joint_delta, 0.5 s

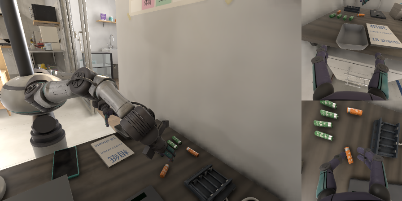R joints 127 47 -67 50 -107 72 159, 285 -590 69, 58 0 -82, 24 -95 17, 20, tips 0 -16 96, 8 15 97, -8 15 97. L joints 87 -11 72 86 4 17 -1, 276 -255 26, 17 -93 -33, -98 -18 0, 83, tips 0 50 96, 8 -49 97, -8 -49 97. Torso joints 92. Camera 29 -843 381, 56 74 -37, 81 -59 4

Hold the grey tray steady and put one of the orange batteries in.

R441519560520527454455509t500495500i500505500m500504500 L482430492376502436499500
